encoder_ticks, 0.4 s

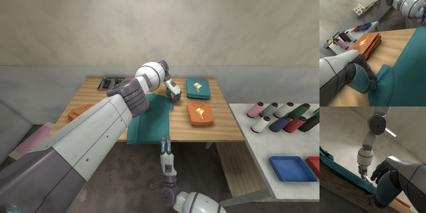R joints 20 28 -60 99 -114 -72 119, 517 -32 -4, 98 -1 -18, 18 0 98, 48, tips 21 24 153, 30 92 155, 6 91 155. L joints 92 -9 -67 11 97 -86 -108, 831 -95 21, 0 -1 -100, 52 85 -1, 0, tips 20 -47 154, 28 -64 155, 6 -59 153. Torso joints 488. Base. Head 0 48. Camera 188 0 672, 67 0 -74, 0 -100 0
2277,2362,1369,3173,756,1231,3402,48,21,24,153,30,92,155,6,91,155,3094,1950,1290,2178,3152,1075,820,0,20,-47,154,28,-64,155,6,-59,153,488,0,0,2048,2048,2594

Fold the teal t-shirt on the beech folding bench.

2273,2364,1368,3179,755,1230,3399,35,22,30,153,30,84,155,6,83,155,3097,1938,1290,2150,3153,1075,804,0,25,-77,141,29,-42,146,6,-52,149,488,0,0,2048,2048,2594
